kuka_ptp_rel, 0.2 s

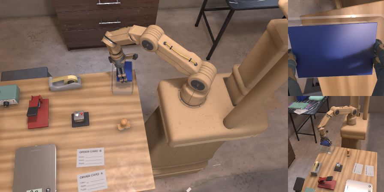R joints 38 64 67 -26 73 -138, 319 -228 839, -24 7 -97, 13 99 4, 105, tips 0 -64 121, 10 55 123, -10 55 123. Torso joints 463. Camera 414 444 1863, -15 -45 -88, -98 16 8

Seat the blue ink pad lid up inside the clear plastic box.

GRIP(89.7)
